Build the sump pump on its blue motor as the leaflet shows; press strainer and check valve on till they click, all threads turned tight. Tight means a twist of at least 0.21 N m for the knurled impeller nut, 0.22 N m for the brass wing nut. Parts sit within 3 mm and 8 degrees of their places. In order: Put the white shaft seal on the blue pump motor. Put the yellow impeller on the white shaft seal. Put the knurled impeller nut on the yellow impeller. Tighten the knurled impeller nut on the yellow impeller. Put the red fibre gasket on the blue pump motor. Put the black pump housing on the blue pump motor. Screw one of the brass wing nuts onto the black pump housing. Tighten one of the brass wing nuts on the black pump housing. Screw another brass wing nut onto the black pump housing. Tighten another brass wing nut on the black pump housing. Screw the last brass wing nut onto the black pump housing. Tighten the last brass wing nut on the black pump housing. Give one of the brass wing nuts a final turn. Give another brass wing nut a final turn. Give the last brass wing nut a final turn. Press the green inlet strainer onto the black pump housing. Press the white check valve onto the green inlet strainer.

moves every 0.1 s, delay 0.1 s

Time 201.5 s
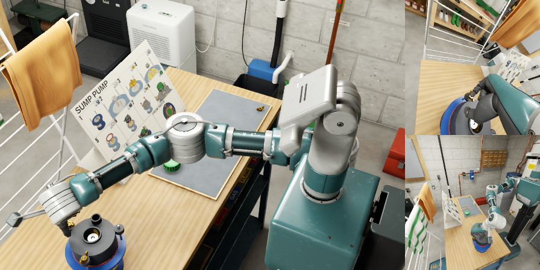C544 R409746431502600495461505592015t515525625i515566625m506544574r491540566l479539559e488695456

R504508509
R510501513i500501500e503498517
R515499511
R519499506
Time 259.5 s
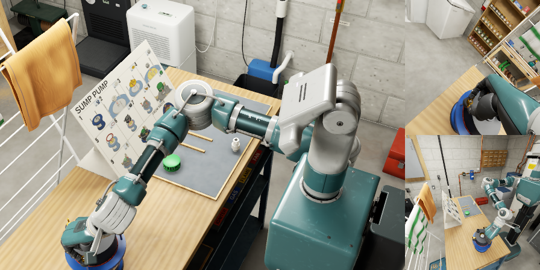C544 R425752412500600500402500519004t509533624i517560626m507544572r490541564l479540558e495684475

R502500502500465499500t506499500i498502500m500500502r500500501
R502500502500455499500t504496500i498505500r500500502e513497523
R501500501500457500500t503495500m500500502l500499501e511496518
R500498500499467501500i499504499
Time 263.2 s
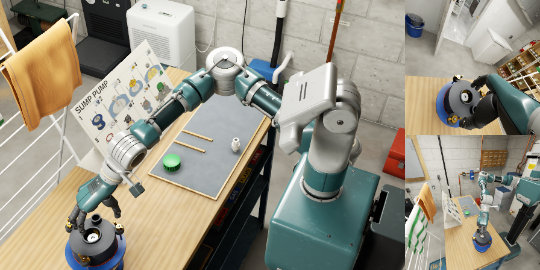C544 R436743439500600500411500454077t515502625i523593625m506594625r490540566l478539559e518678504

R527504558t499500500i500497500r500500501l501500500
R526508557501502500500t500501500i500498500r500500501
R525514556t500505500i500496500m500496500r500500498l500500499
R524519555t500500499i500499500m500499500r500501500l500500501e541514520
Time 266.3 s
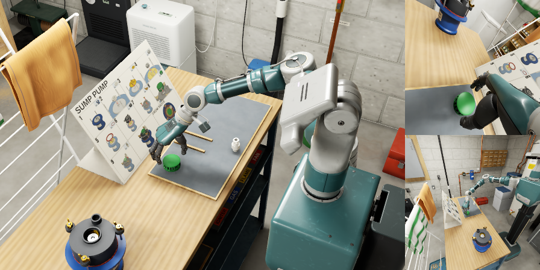C544 R471779522500600500408500461072t515503625i523590625m506591625r490540566l479539560e566698523

R501507498
R500510498
R500511498
R500510498
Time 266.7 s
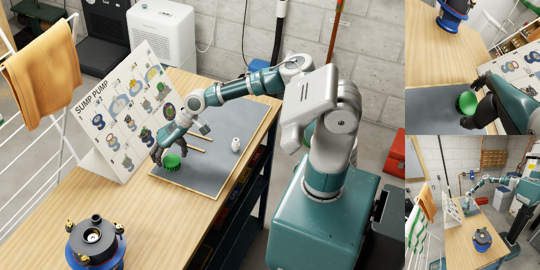C544 R471782522500600500408500461072t515503625i523590625m506591625r490540566l479539560e566700523

R501507499
R501504499
R501502498
hold
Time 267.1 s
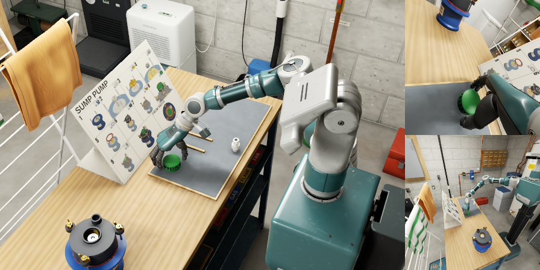C544 R471785522500600500408500461072t515503625i523590625m506591625r490540566l479539560e565701523

hold
Rt500502500i500497500m500497500
Rt500507500i500492500m500492500
R500499499t500511500i500488500m500488500
Rt500511500i500488500m500488500
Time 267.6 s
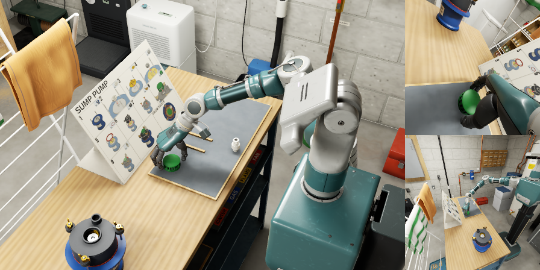C544 R471785522500600500408500461058t515510625i523582625m506583625r490540566l479539560e565702523

Rt500510500i500495500m500494500
Rt500505499
Rt501521497i499491499m500491498r500500498l500500498
Rt503535492i499483497m500484495r500500497l501500497
Rt503539490i498480496m500481494r500500497
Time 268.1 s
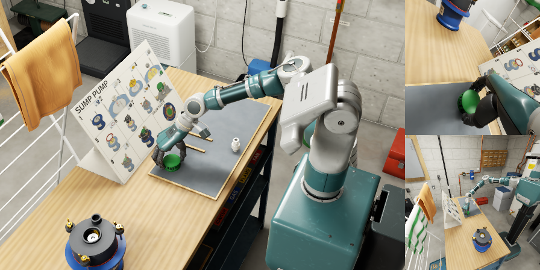C544 R471785522500600500408500461052t515512624i524579626m506579626r490540565l479539559e565702523

Rt504540488i498477495m500478493r500500497l501501497
Ri498477495r500500497
Rr500500497l500500498
Rr500500497l500500498
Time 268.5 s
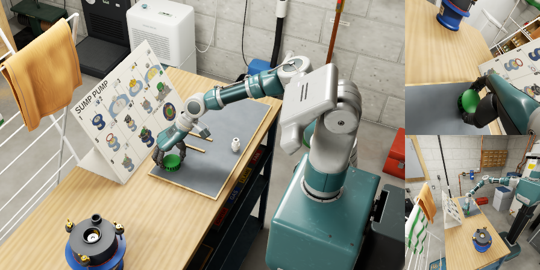C544 R471785522500600500408500461050t515514624i524579625m506578625r490540561l479540555e565702523

hold
R500497497500501500500r500501497l500501498
R499494495
R496487490500501500500
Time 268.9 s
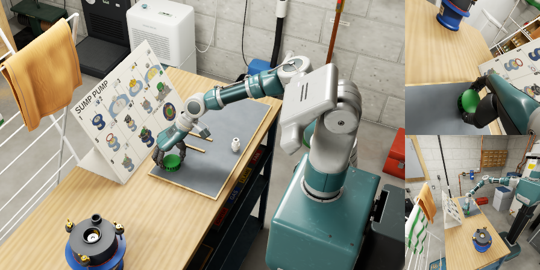C544 R471785522500600500408500461050t515514624i524578625m506578625r490540558l479540553e565701523

R492481482500502500500t504540488r499501499l500501499
R486474471501504500500
R481470461501506500500e487480500
R477467454500507500500r500502499e481478499
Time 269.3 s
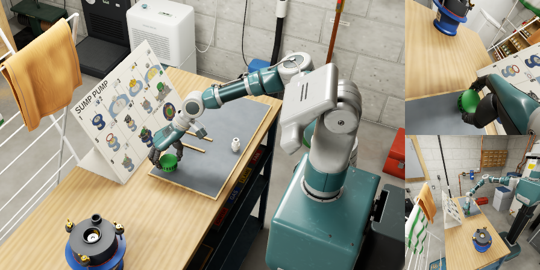C544 R467777514500600500406500465050t516514624i524578625m506578625r490542557l478541552e563696523

R476467450500507500500e477478498
R476468449500507500500e474482496
R475467449500507500500e474482495
R475467449500508500500
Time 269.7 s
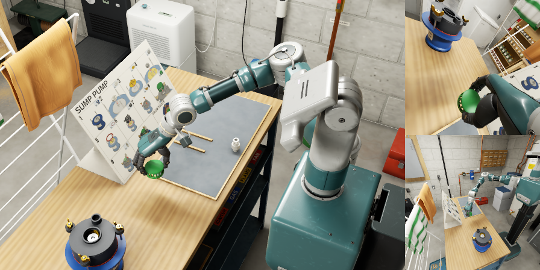C544 R458764494500600500404500474050t516514624i524578625m506578625r490543556l478542551e553687522

R475467448500508500500
R475467448500508501500
R476469448500507500500
R475471447500507500500e459485481
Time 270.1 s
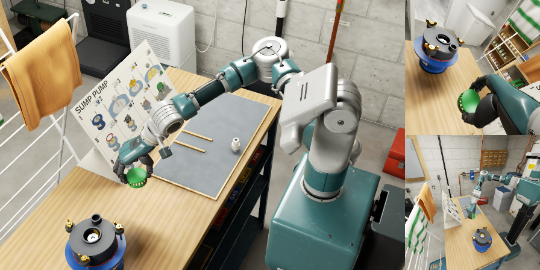C544 R448752474500600501401500484050t516514624i524578625m506578625r490543556l478542551e539682517

R475476446500507500500e457485477
R474482444500508501500e455487472
R473489443500508501500e454494468
R473495444500507500500e454497464
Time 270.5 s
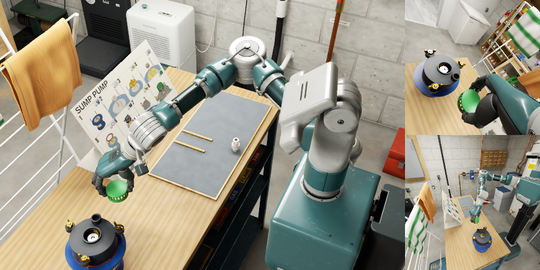C544 R439744456500600501400500492050t516514624i524578625m506578625r490543556l478542551e526677509

R475501447499506500500e457501462
R480506455500505500500
R485509465500504501500
R491510478500503501500
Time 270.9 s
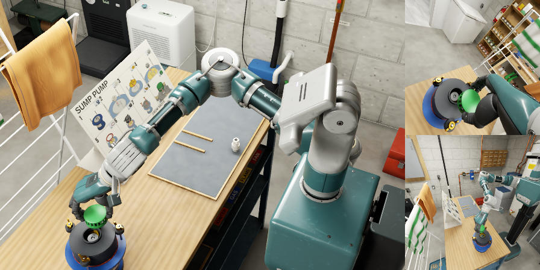C544 R429743435501600500400501501050t516514624i524578625m506578625r490543556l478542551e509677495

R496509488
R499507496
hold
hold
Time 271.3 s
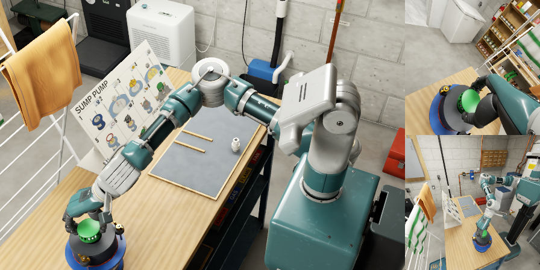C544 R426747430500600500400500504050t516514624i524578625m506578625r490543556l478542551e504679490

R501500498
R501500498
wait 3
R501500499
R501501499
R501502500499500499500
R501503500
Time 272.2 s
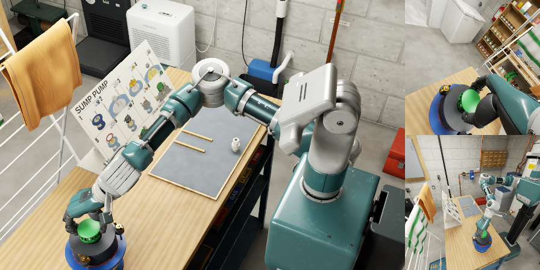C544 R427748430500600500400500504050t516514624i524578625m506578625r490543556l478542551e505680490

R501505500
R501506499
R501507499
R501508499
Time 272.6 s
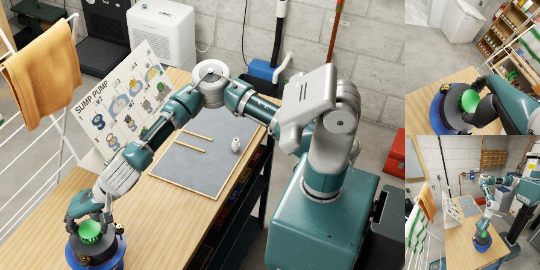C544 R427749430501600499400501504050t516514624i524578625m506578625r490543556l478542551e505681490

R501509499
R501511499
R501513499
R501515499
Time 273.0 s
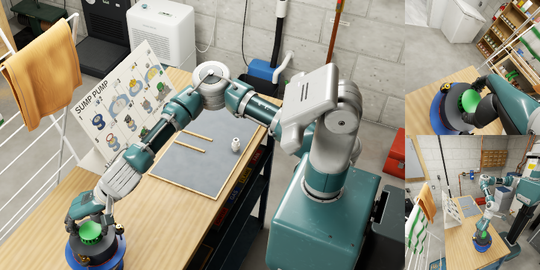C544 R427751430500600499400500504050t516513624i524578625m506578625r490543556l478542551e505682490

R501516499
R502516499
hold
hold
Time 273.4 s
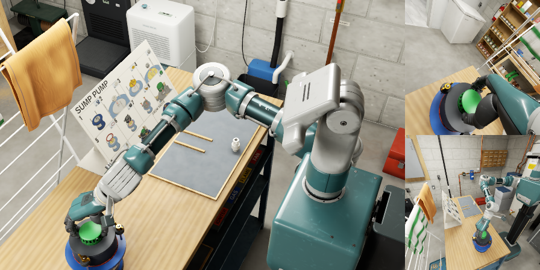C544 R426752430499600499400499503049t515512624i524577625m506576624r490543556l478542551e504683490

hold
R502513500
R502511500
R502508499
R502505499e500499500
R502501499e500497500
R502498499e501497501
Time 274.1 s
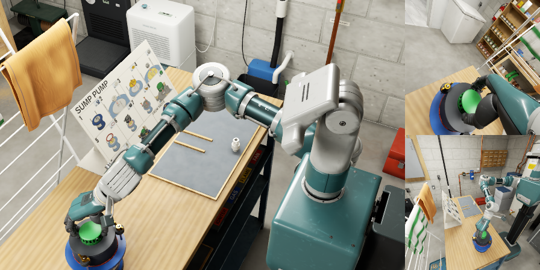C544 R426751430500600499400500503049t515512624i524577625m506576624r490543556l478542551e504683490

R502497499e501498501
R502496499e501498501
Re500496499
hold
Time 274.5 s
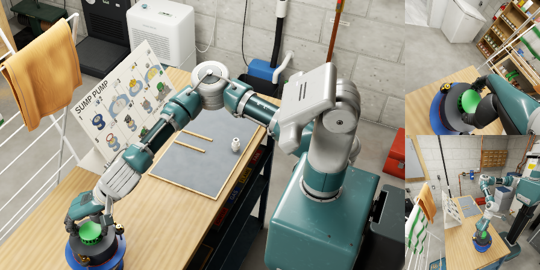C544 R426751430500600499400501503050t515512624i524577625m506577624r490543556l478542551e505682491

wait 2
Rt502532493i498484497m499485496
Rt500511499i499494499m500495499
Rt500499500i500501500m500501500
Rt500499500i500501500
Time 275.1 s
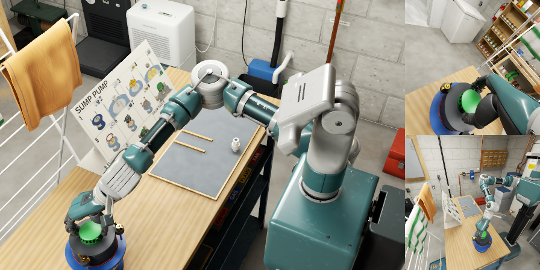C544 R427751430500600499400500503051t515512624i524578625m506577625r490543556l478542551e505681490

Rt500498500i500501500m500501500
Rt500498500i500501500m500501500
Rt500495500i500505500m500505500r500499501l500499501
Rt500494500i499510500m500510500r500500503l500499504
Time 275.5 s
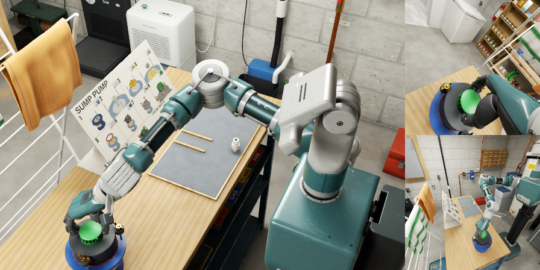C544 R427750430501600499400501504056t515509624i525581625m506580625r490543556l478542551e505681490

Rt500496500i499507500m500508500r500499504l500499503
Rt500499500i499502500m500503500r500499503l501498503
R501499499t500501500m500499500r500497504l501498503
R501496499r500498504l501499503
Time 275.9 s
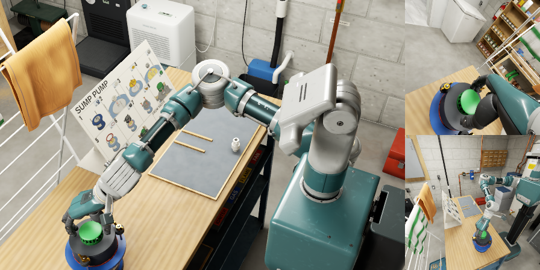C544 R427750430501600499400501504069t515505624i524588625m506588625r490542560l478539555e505681490

R502491499t500501500r500498503
R504486502500499500500r500500502l500500502
R509482508500498500500t500502500i500497500m500497500r500501503l500500502
R517482518500496500500t500508500i500492500m500492500r500501502
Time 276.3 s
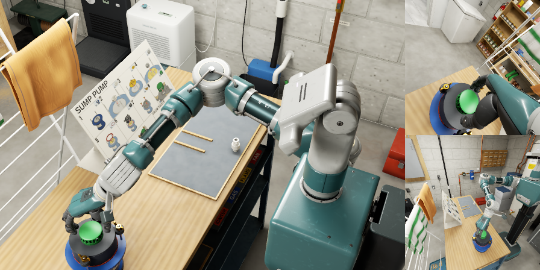C544 R428746431501600499400501503067t515506624i523588625m506587625r490540564l479539558e507678492

R526486527500493500500t500512500i500488500m500488500
R534494537500491500500t500511500i500488500m500488500e540495537
R540500543500489500500t500510500i500495500m500495500e548498539
R543506546500488499500t500503500i500495500m500496500e555502539
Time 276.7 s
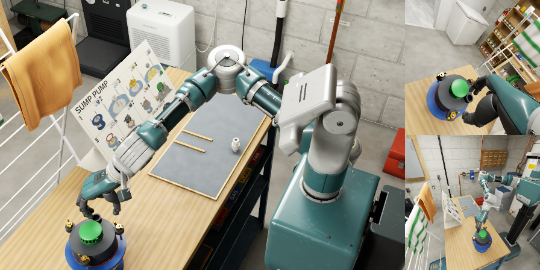C544 R436742441501600499400501495044t515516625i523576625m506576625r490540566l478539560e517676502

R544510546500488499500t500503500e556508534
R543512546500488499500t500503499m500497499e559509530
R543513545500488500500t501516497i499492499m500492498r500500498l500501498e559510524
R543515545500488500500t500501500i501500500m500499500r500500501l501500500e561512520
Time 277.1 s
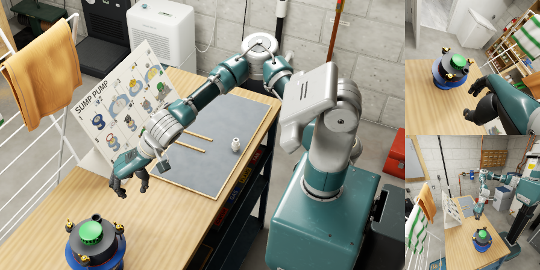C544 R453745460501600499402501478035t515521624i523571625m506572625r490540566l478539560e539678517

R543515545501488500500i500502500m500502501r500500501e561511515
R543516546501488499500l500500501
R543515545500488499500
R543514545500487500500
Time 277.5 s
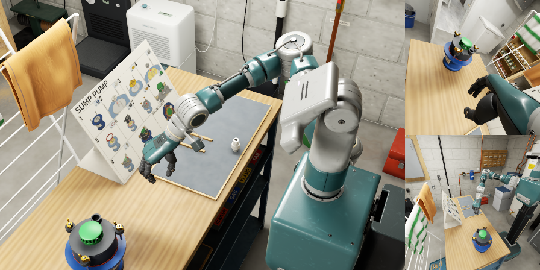C544 R472752481501600500408501461033t515523624i523571625m506571625r490540566l479539560e569684524

R543515545500487500500
R543515545501487500500
R543515545501488499500
R543514545500487500500
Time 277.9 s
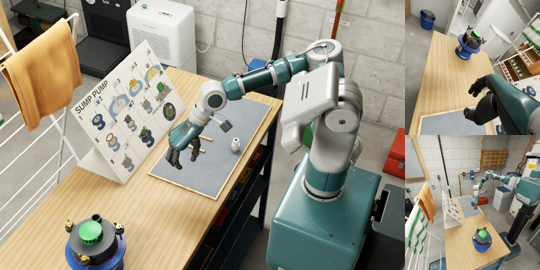C544 R489758500500600500416500446033t515523624i523571625m506571625r490540566l478539560e588690522

R543514545500487500500
R542514545500487500500
R542515545501488500500
R542515544501488500500
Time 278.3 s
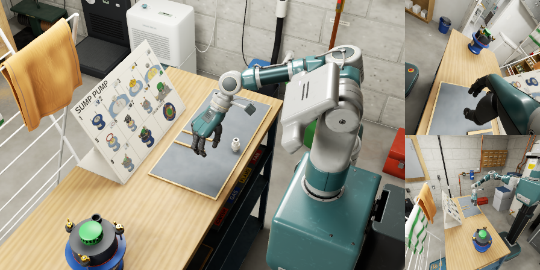C544 R506764519500600500426500433033t515523624i523571625m506571625r490540566l478539560e597692520

R541515542501488500500e505500499
R535513536500490500500e499500501
R528513529500492500500e496500502
R519510519501494500500e494502502
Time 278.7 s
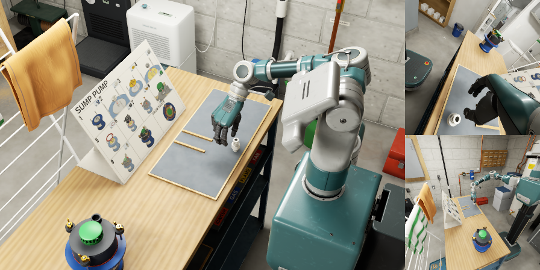C544 R519769534500600500435500424033t515523624i523571625m506571625r490540566l478539560e599692519

R511507511e495500503
hold
R501501500
hold
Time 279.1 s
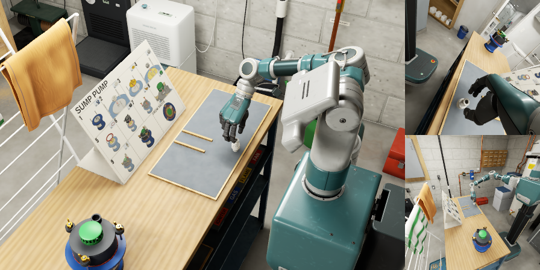C544 R525773540500600500439500421033t515523624i523571625m506571625r490540566l478539560e598692520

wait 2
R501500498
R501503498
R501506497
R501509497
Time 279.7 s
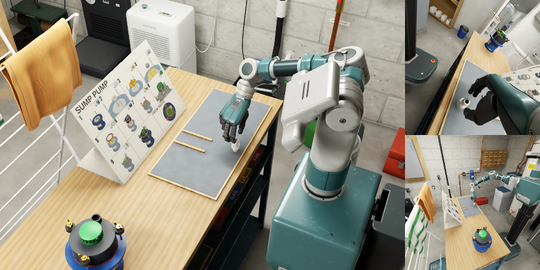C544 R525774540500600500439500421033t515523624i523571625m506571625r490540566l478539560e597692520

R501511497
R501511498
R500508498
R500505498500499500500
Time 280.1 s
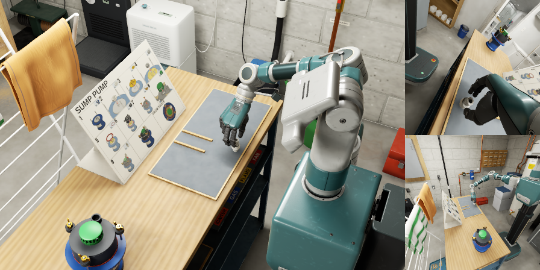C544 R525778539500600500439500421033t515523624i523571625m506571625r490540566l478539560e596692520

R500502499
hold
hold
R501499498t500503500i500498500m500497500
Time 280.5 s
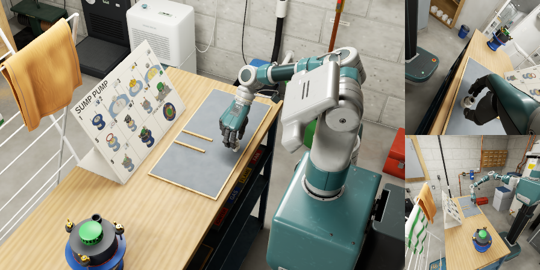C544 R525779539500600500440500420033t515523624i523571625m506571625r490540566l478539560e595693521

Rt500509500i500492500m500492500
Rt500512500i500488500m500488500
Rt500511500i500488500m500489500
Rt500504499i500498499m500498499r500500499
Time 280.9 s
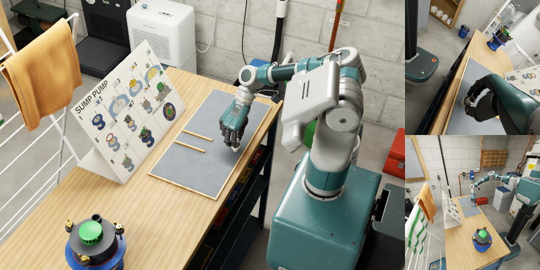C544 R525779539500600500440500420014t515532625i524561626m507561626r490540566l478539560e595693521

Rt501510496i499497498m500497497r500500497l501500498
Rt502517493i499495497m499494496
Rt502515495i499493498r500500497l501500497
Ri499492498m499492498r500500497
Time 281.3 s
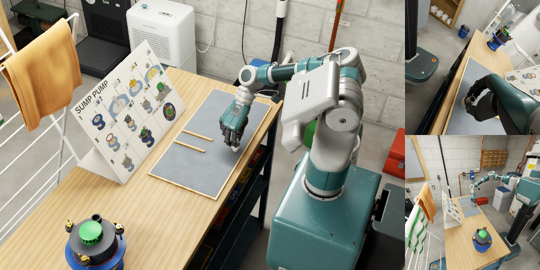C544 R525779539500600500440500420012t515535623i524562625m506561625r490540563l479539557e595693521

Rt501513496m500492497r500500497l501500497
Rr500500497
Rm500493497r500500497l500500498
Rl500500498
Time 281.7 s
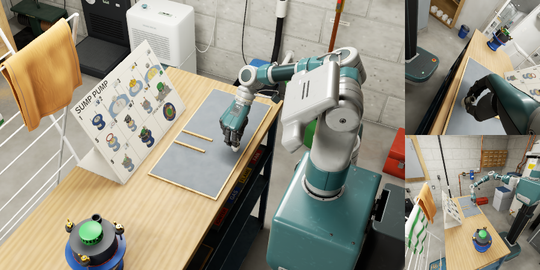C544 R525779539500600500440500420012t515534624i524561625m506561625r490540560l479539555e595693521

Rr500501497l500501498
R499497498
R498494496
R492489490r499501499l500501499
R485484483
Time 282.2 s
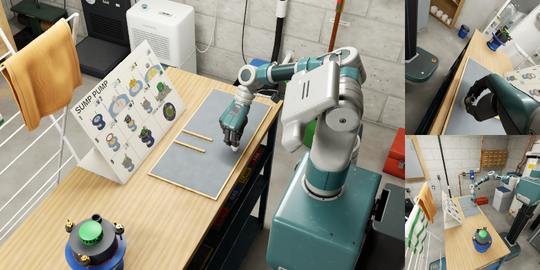C544 R524779539500600500440500420012t515534624i524561625m506561625r491541557l479540552e595693521

R475480473
R466479465r500502499l500501499
R459478459
R456478456
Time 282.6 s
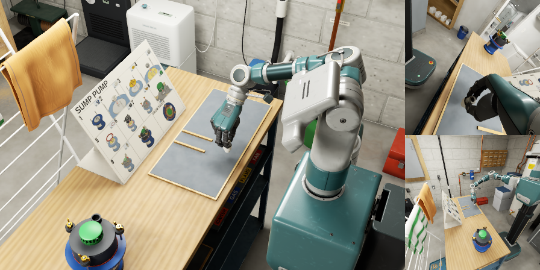C544 R516772530500600500440500420012t515534624i524561625m506561625r490542556l478541551e595692521

R456478454e477495506
R456478454e472493506
R456479454
R456479455
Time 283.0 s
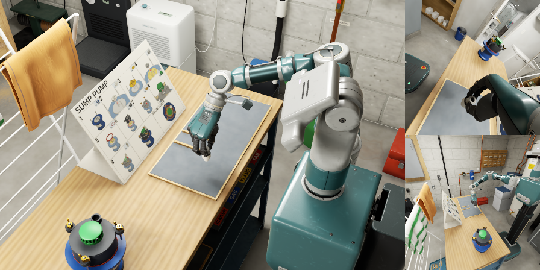C544 R498763512500600500440500420012t515534624i524561625m506561625r490543556l478542551e586690523

R455479455e461491502
R456478454e458488501
R456478454e454486498
R456478454
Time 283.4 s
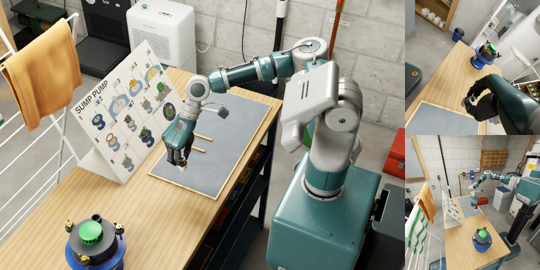C544 R478754492500600500440500420012t515534624i524561625m506561625r490543556l478542551e565685524

R456479455
R456478454e452487489
R456479454e451484485
R456478454
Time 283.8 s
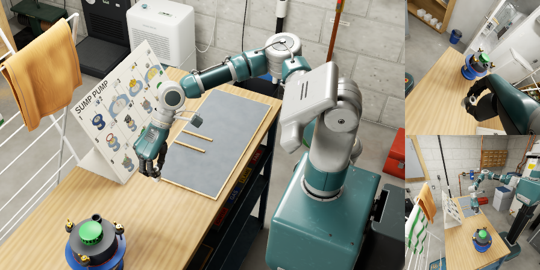C544 R461746475500600500440500420012t515534624i524561625m506561625r490543556l478542551e545679519

R456479454
R456480454
R457485455e453492471
R459490457e456494469
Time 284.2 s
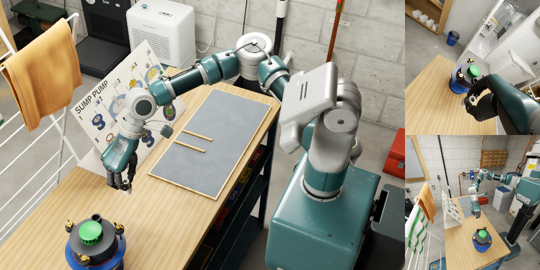C544 R445739459501600500440501420012t515534624i524561625m506561625r490543556l478542551e530676512

R465495463e463497471
R474502470
R484506481500501501500
R492508490
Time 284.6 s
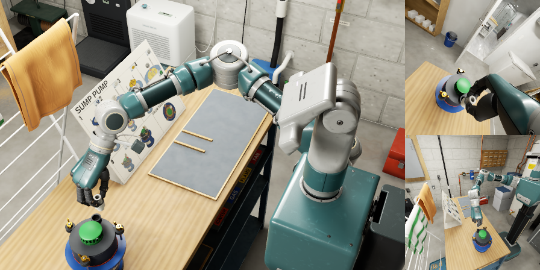C544 R430737443501600500440501420012t515534624i524561625m506561625r490543556l478542551e513675499

R497506497
R500504498
hold
hold
